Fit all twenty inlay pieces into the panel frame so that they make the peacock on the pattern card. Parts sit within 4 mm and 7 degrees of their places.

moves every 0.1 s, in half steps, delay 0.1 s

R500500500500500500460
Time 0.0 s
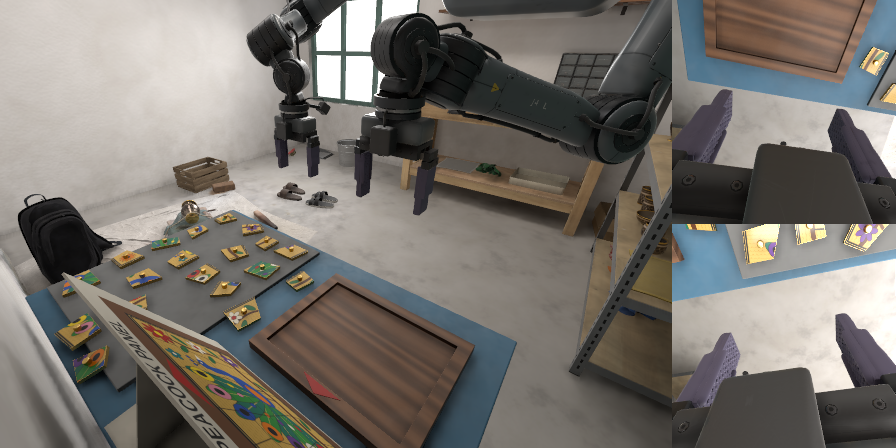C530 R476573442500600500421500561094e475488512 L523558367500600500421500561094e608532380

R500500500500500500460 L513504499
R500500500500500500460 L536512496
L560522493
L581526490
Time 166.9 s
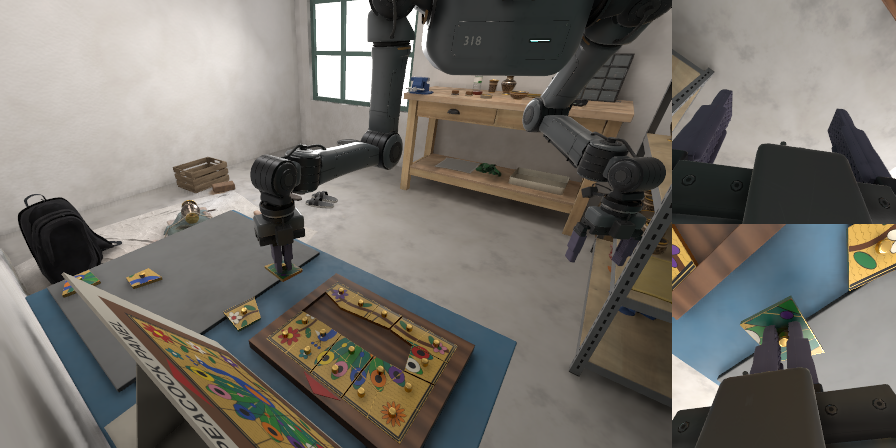C530 R473612391499600500408499460011e530564461 L655616408500600500401500513094e655549497

R561500452499536497500
R561500452498538499500
R561500452500538500500
R559500451500536500500
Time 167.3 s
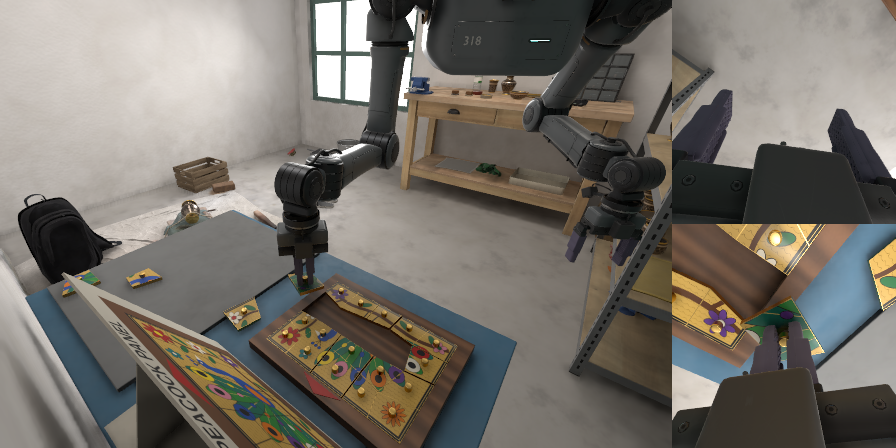C530 R486612380500600500401499488011e528564460 L655616408500600500401500513094e655549497

R559498451500536500500
R561500452500538500500
R561500452498538499500
R559498451498536499500
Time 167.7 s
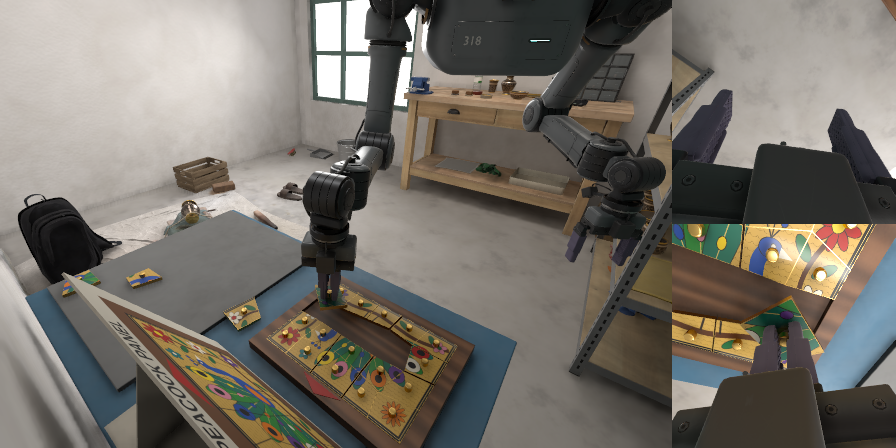C530 R500612369499600500402499517011e525563455 L655616408500600500401500513094e655549497

R561498452501536498500
R561500452500538500500
R561500452498538499500
R557502455498536499500
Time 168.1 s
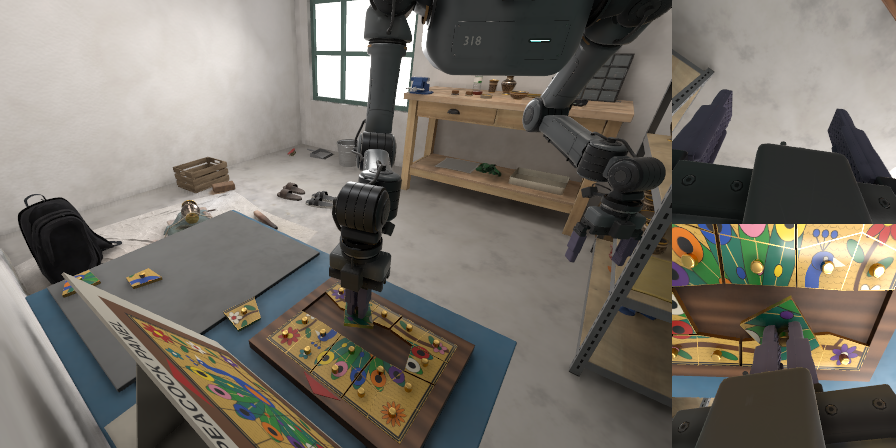C530 R513612358499600500411499545011e525562447 L655616407500600500401500513094e655549497

R551504459500536500500
R546508464500536500500
R533512474500530500500
R520514486500524500500
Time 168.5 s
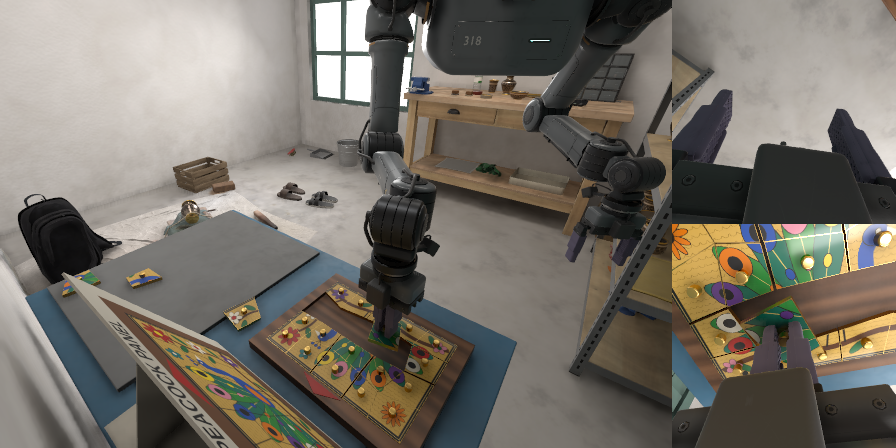C530 R525613349500600500427500569011e528560437 L655616407500600500401500513094e655549497

R507508494
hold
R500500500500500500500
hold
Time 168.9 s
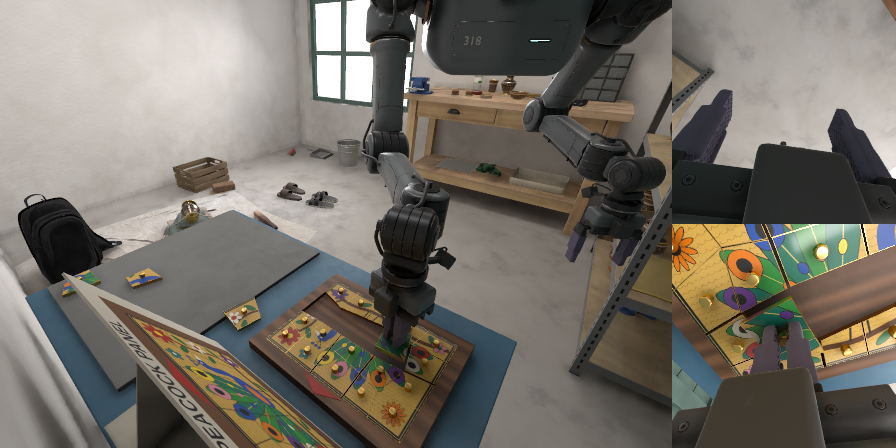C530 R527615347500600500435500576011e530559435 L655616408500600500401500513094e654549497

hold
R497508501
R497516501
R499520502
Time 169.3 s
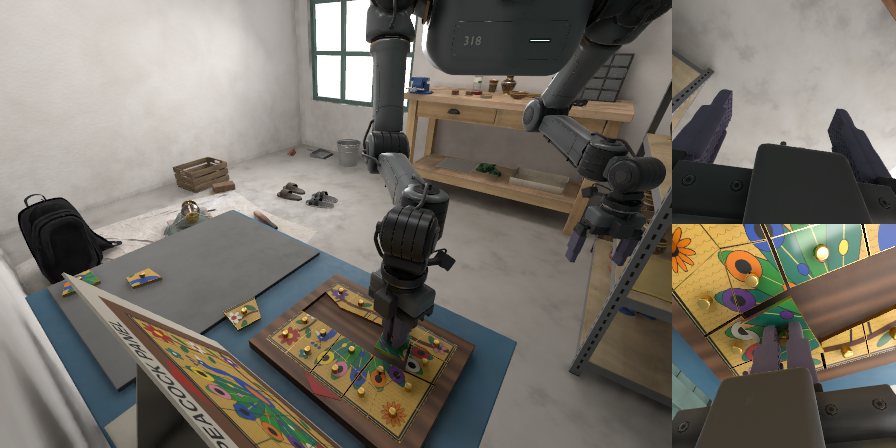C530 R527616347500600500435499576011e530559435 L655616407500600500401500513094e654549497

R500520500500502500500
R503516499
R506512496500502500518
R506506496
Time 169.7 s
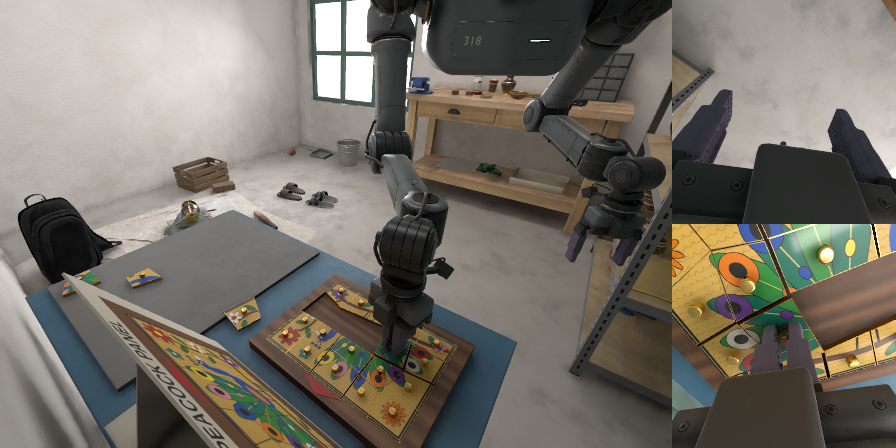C530 R527621347500600500436499577011e532559435 L655616408500600500401500513094e654549497

hold
hold
hold
hold
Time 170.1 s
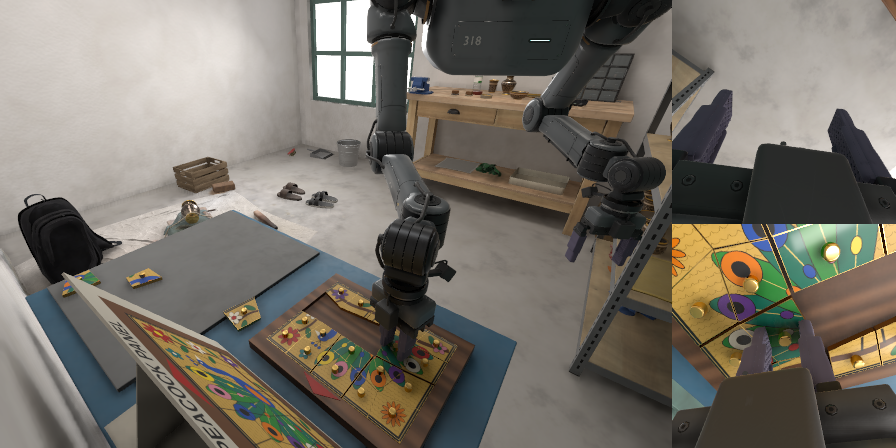C530 R528621346500600500436499577029e533559434 L655616408500600500401500513094e654549497

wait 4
Re494504511
hold
R497502501e494504511
Re493502508
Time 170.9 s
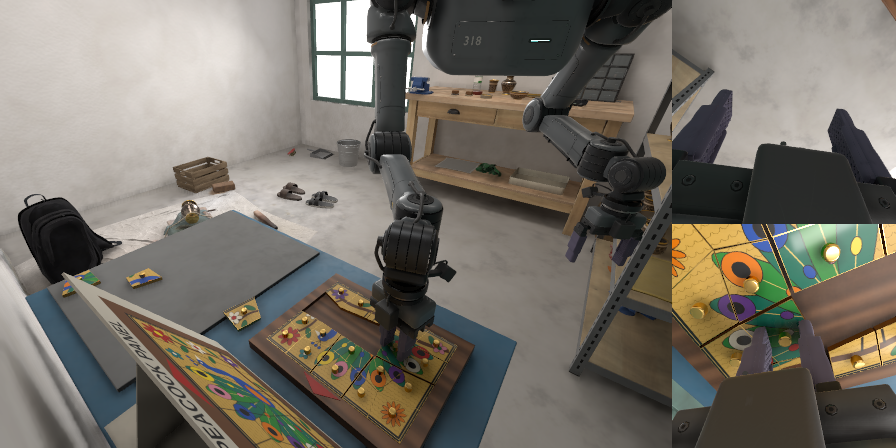C530 R528621346499600501436499577029e532559435 L655617408500600500401500513094e654549497

R500500500
hold
hold
R496478505
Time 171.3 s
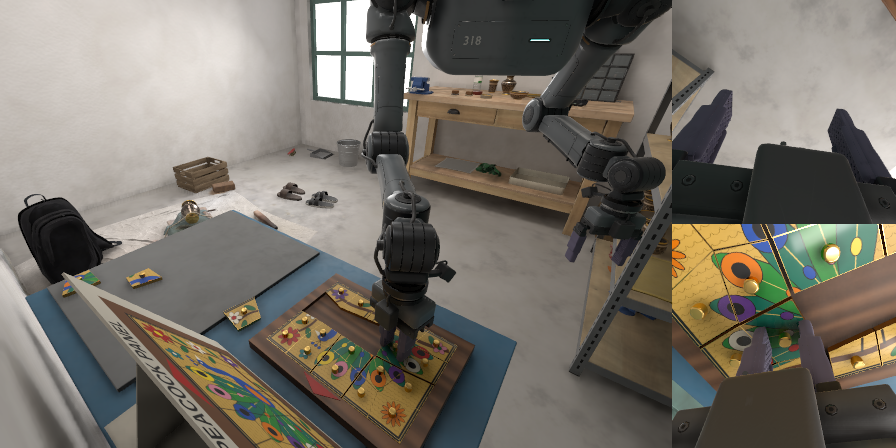C530 R528621346500600501436499577029e531559436 L655617408500600500401500513094e654549497

R487456512
R463456535502492501500e498508527
R441470561504484501500
R424482578506476502500
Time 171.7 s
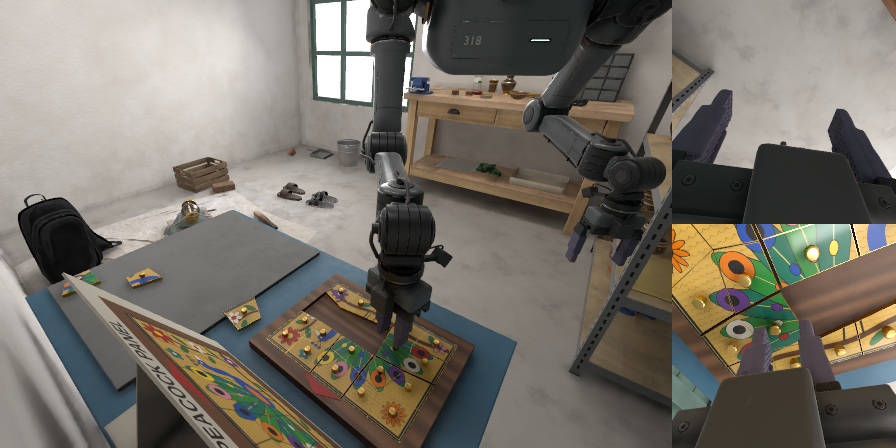C530 R525614349500600501435499576029e530560439 L656616407500600500401500513094e654549497

R423494580508472501500
R425498575510470502500
R426500573510470502500
R425502575509470503500
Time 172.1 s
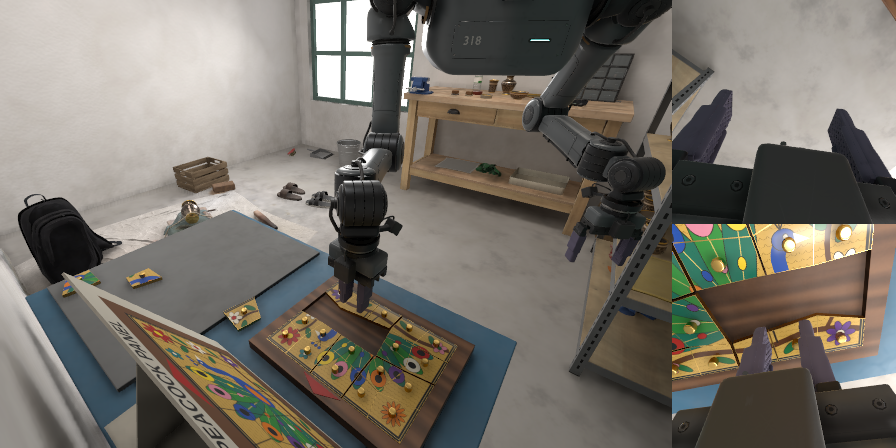C530 R508612367498600505421495561029e531563450 L656616408500600500401500513094e654549497

R425502575509470503500
R428502573509472505500
R435502565507472505500
R450508550507476505500
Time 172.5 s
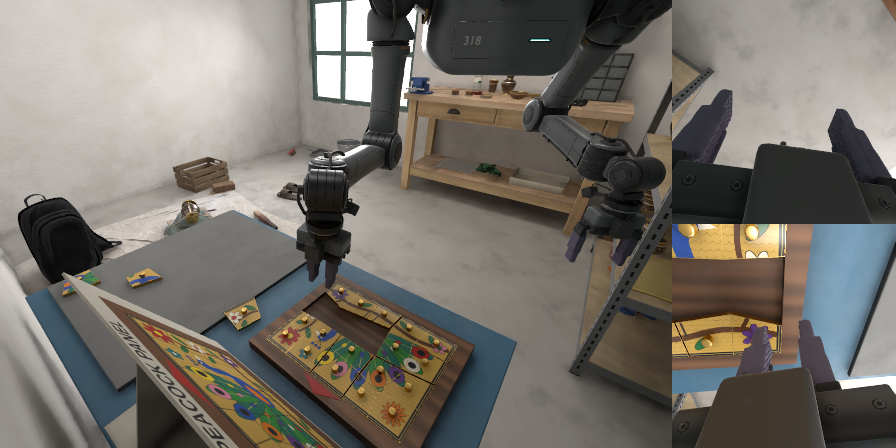C530 R492612383493599511409489541029e530564459 L655616408500600500401500513094e654549497

R465512532505482504500e492500510
R482508515504490501500
R497502503
R500500500500500500500
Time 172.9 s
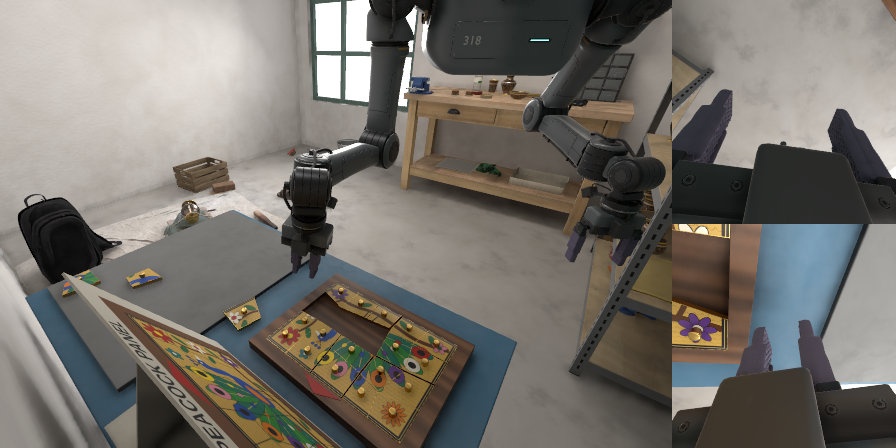C530 R483614391489599513405486527029e529564462 L655616408500600500401500513094e654549497

hold
B500499501
B500492506
R500498500 B499480514
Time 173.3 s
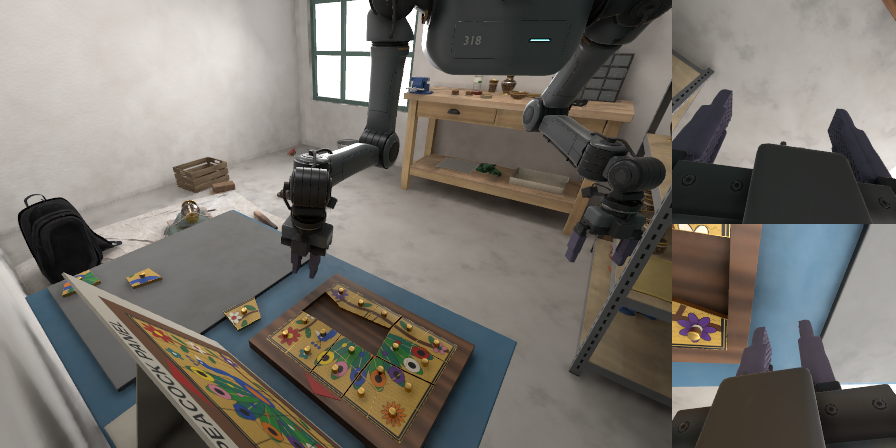C530 R484614391489599513405486527029e528564462 L655616408500600500401500513094e654549497

B499466524
B499454532
B499446538
B499442541
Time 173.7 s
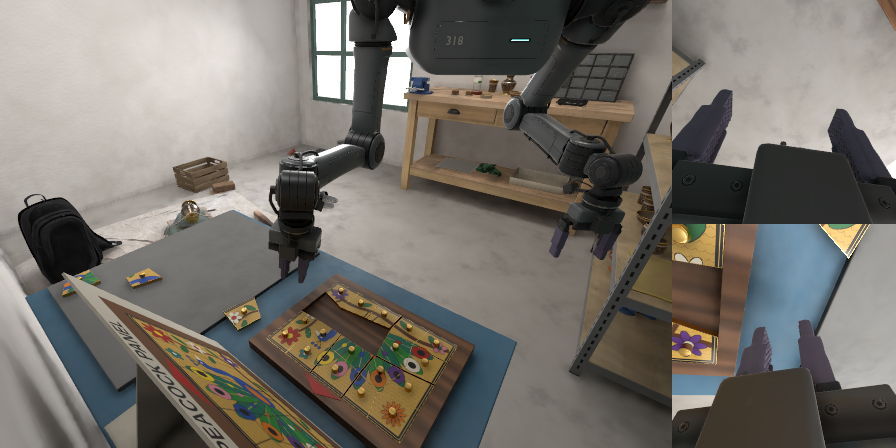C530 R476614386488599513403486520029e515564459 L646616414500600500400500506094e638549503

B499441542
B499445540
B500451535
B500461528
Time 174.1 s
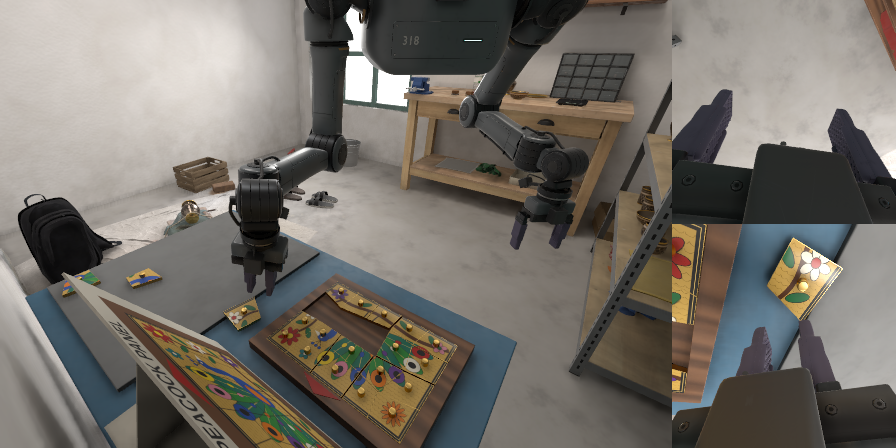C530 R460613375487599511401486508029e491564453 L626617424500600500400500493094e607549511

B499474519
B499488509
hold
hold
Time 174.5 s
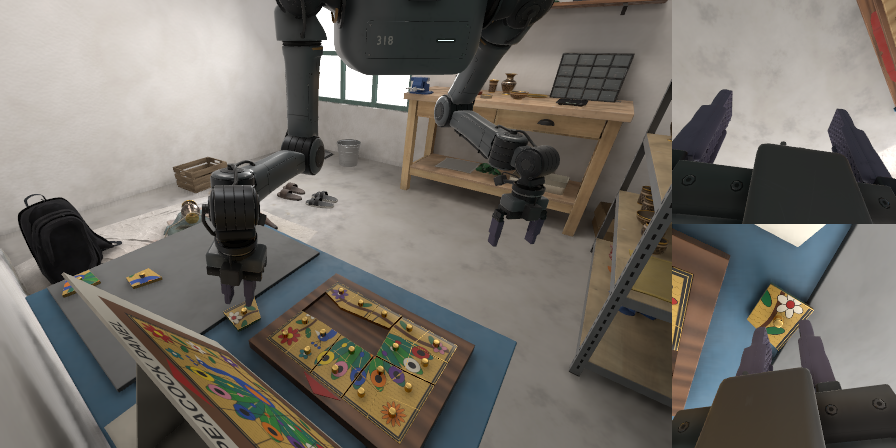C530 R453613368486599510401486501029e480564448 L615617428500600500401500487094e592549514

hold
hold
hold
hold
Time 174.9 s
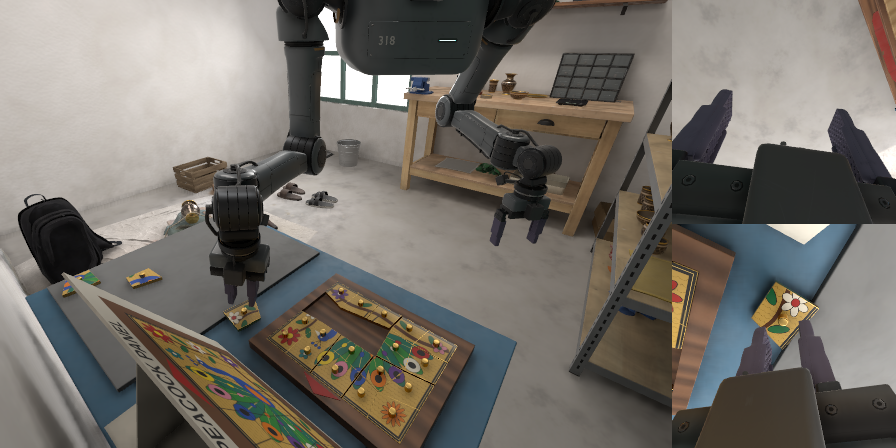C530 R455613368486599510401486501029e480564448 L617616428500600500401500487094e593549514

hold
hold
R499512502
R499524502
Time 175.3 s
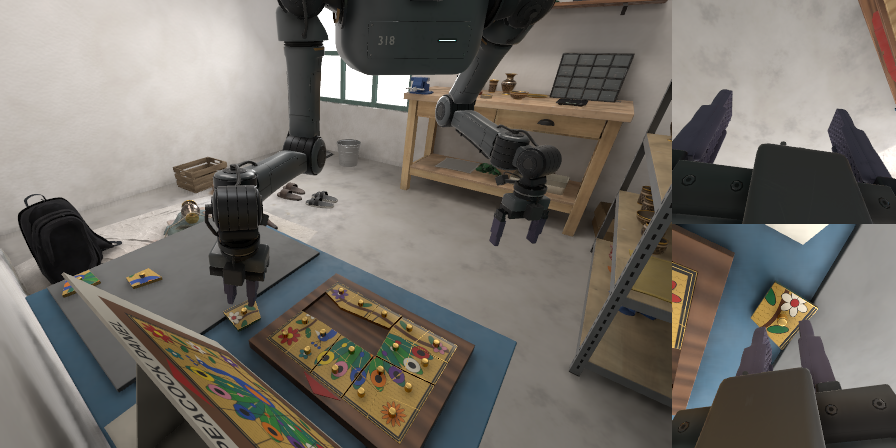C530 R455613368486599510401486501029e480564448 L617616428500600500401500487094e593549514

R499532504
R497536503
R497528503497500501500
R497518501
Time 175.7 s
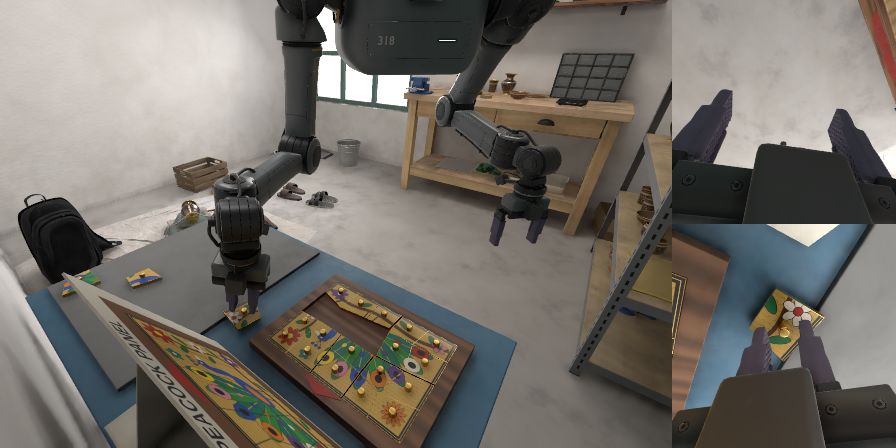C530 R454620369486599510401486501029e476564449 L617616428500600500401500487094e593549514

R497510501
R500504500
hold
R500500500500500500471
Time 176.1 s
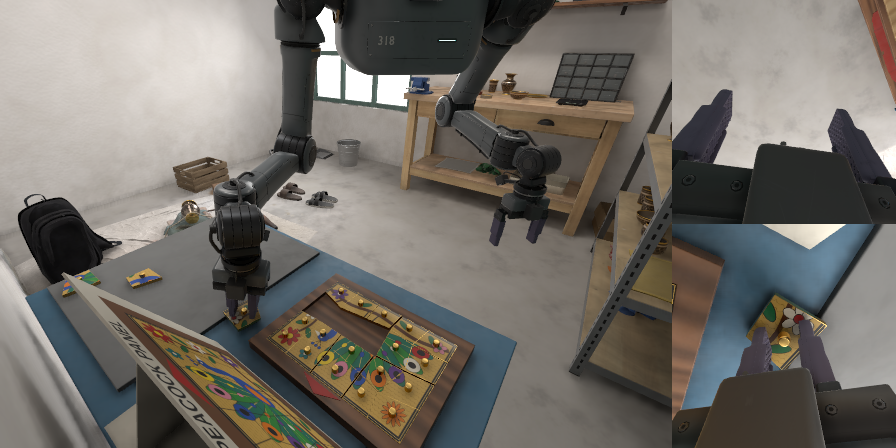C530 R454623369486599509401486502029e474564450 L617616428500600500401500487094e593549514

hold
hold
hold
hold
hold
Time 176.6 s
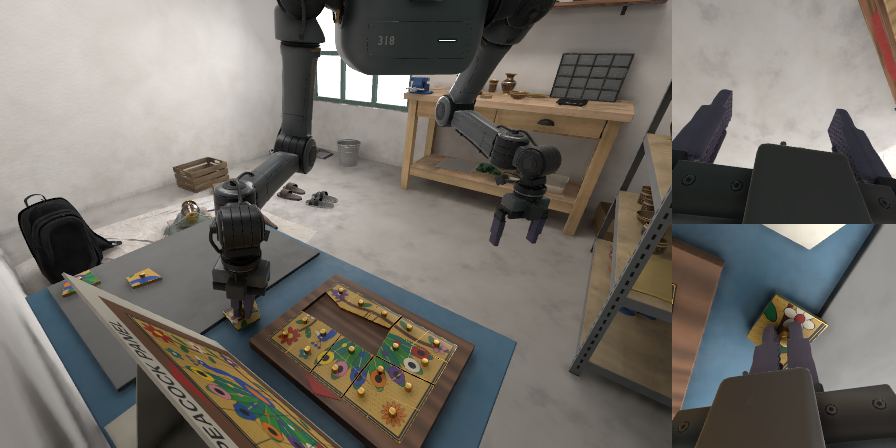C530 R454623369486599509401486502011e474564450 L617616428500600500401500487094e593549514

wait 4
R502500501
R504500501
hold
hold
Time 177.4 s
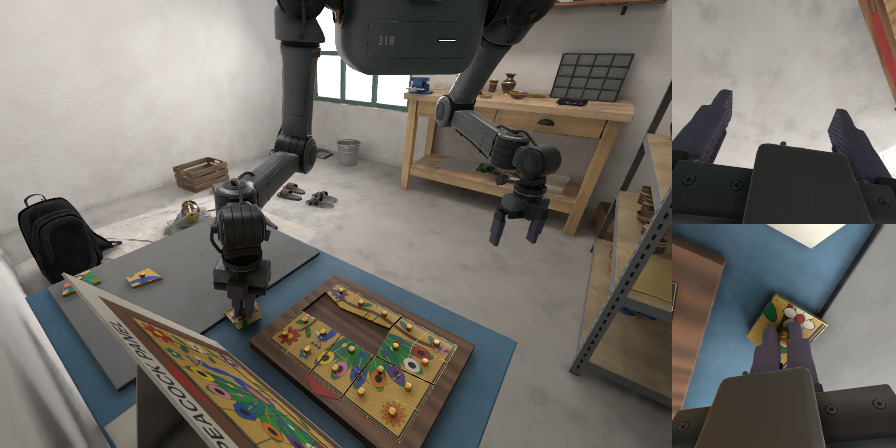C530 R454623369486599509401486502011e474564451 L617616428500600500401500487094e593549514

hold
R504476500
R517452500
R550448504499496497500
R583460507498494495500
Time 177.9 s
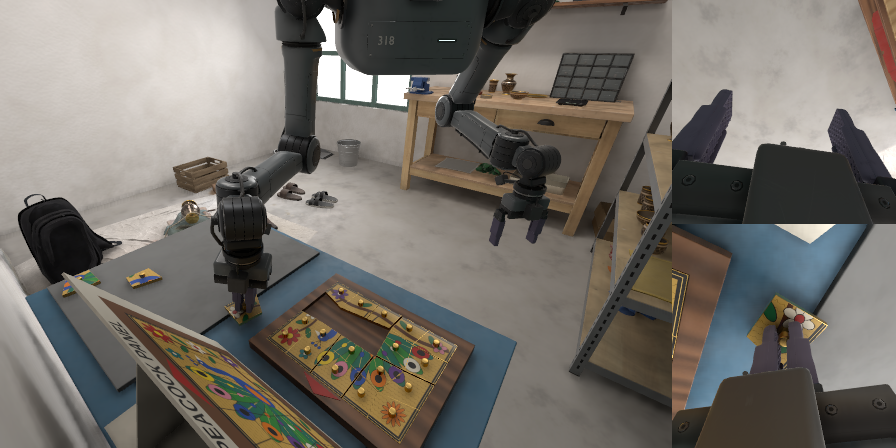C530 R456617369486599509401486502011e478564451 L616617428500600500401500487094e593549514

R602478508495492492500
R606492507493488489500
R603500509494486487500
R595506508494488487500
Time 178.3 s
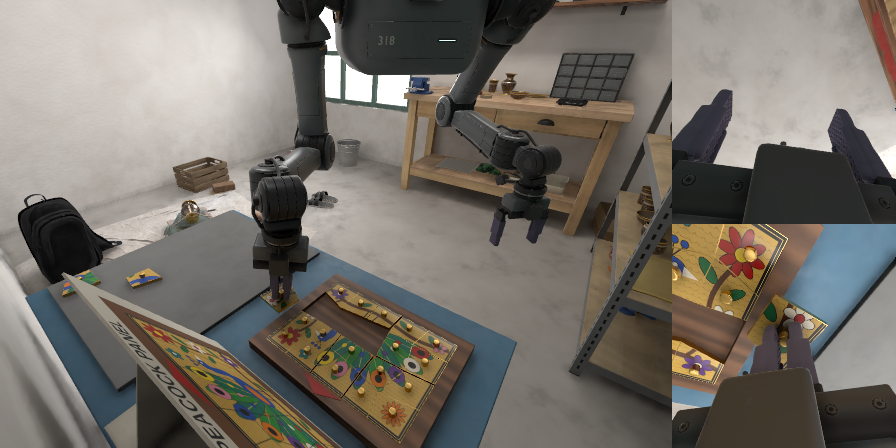C530 R477612371491600504400491495011e487564455 L617616428500600500401500487094e593549514

R573514504496490488500
R548518503497492490500
R523512500
R506504500
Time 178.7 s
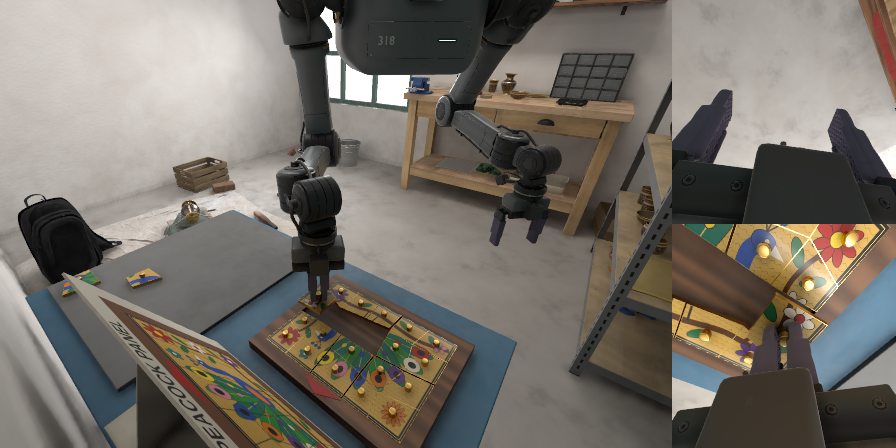C530 R493614372499600501401499487011e491563459 L617616428500600500401500487094e593549514

hold
hold
R500508500
R500516500498500499500
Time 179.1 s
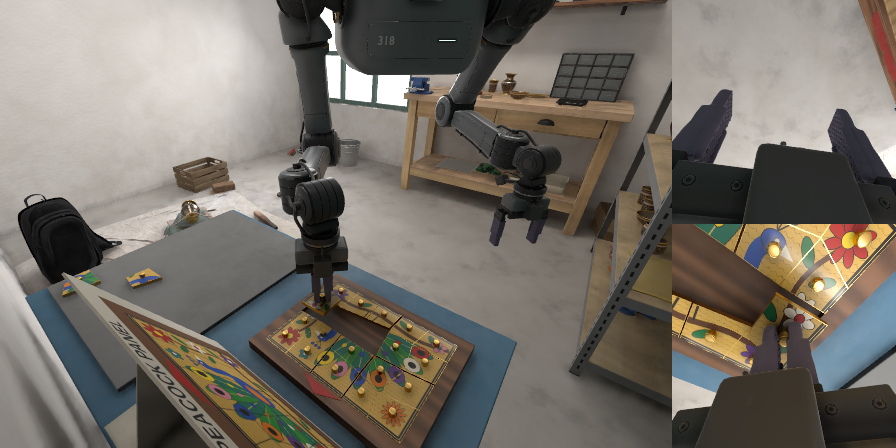C530 R494615372500600500401500487011e490563459 L617616428500600500401500487094e593549514

R499520502
R497520501
R497516501
R499514502500500500518
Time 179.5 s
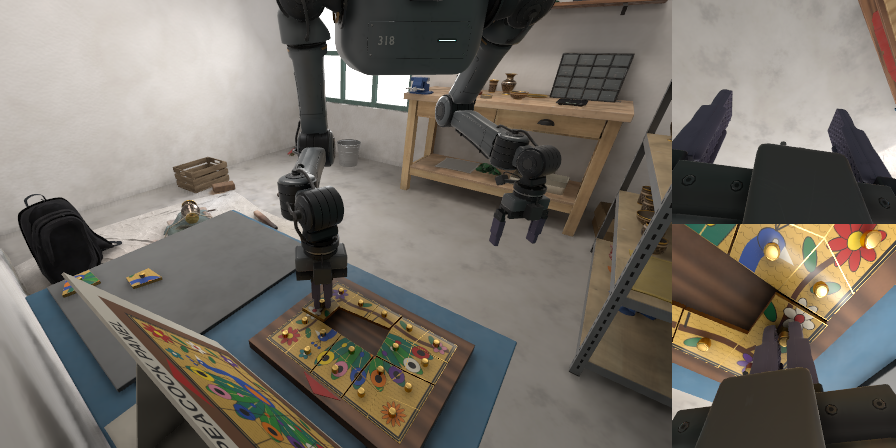C530 R494620372500600499401500487011e487563459 L617616428500600500401500487094e593549514

R499508502
hold
hold
hold
